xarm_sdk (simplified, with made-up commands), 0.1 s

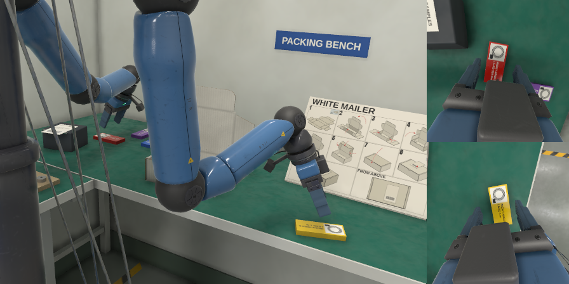R 454 -415 81, 19 -42 -89, -91 -42 0, 74. L 605 502 79, -5 45 -89, 99 11 0, 74. Base. Camera -427 -645 502, 80 51 -31, 55 -83 6
right.set_servo_cartesian([454.2, -415.4, 80.7, 179.9, -27.3, -64.9])
right.set_gripper_position(672)
left.set_servo_cartesian([605.1, 501.9, 78.8, 179.9, -27.0, 96.6])
left.set_gripper_position(665)
base.move(0.0, 0.0, 0.0)

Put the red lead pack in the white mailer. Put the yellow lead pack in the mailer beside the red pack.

right.set_servo_cartesian([454.4, -415.4, 62.4, 179.9, -27.3, -64.9])
left.set_servo_cartesian([605.3, 501.9, 60.5, 179.9, -27.0, 96.6])
base.move(0.1, 0.0, 0.0)
